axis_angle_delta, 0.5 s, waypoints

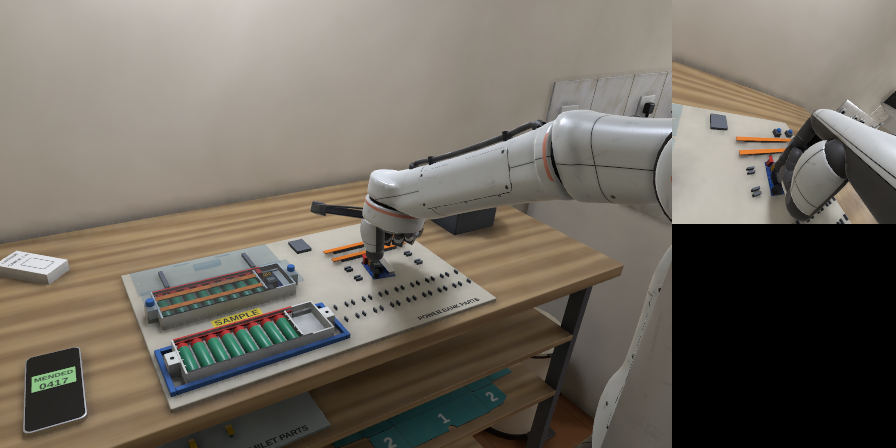R 613 80 860, 29 -6 -96, 87 -40 29, 0, tips 30 63 114, 24 70 177, 9 62 105, -14 57 94, -32 55 85. Base. Camera -213 385 1360, 86 -23 -45, -24 -97 4

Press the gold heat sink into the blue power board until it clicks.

position: -1.1 -1.2 2.5; rotation: -0.07 1.00 -0.05 1.9; thumb: 0.0 0.0 0.0; index: 0.0 -0.4 -0.2; middle: 0.0 0.0 0.0; ring: 0.0 0.0 0.0; little: 0.0 0.0 0.0
base: 0.0 0.0 0.0
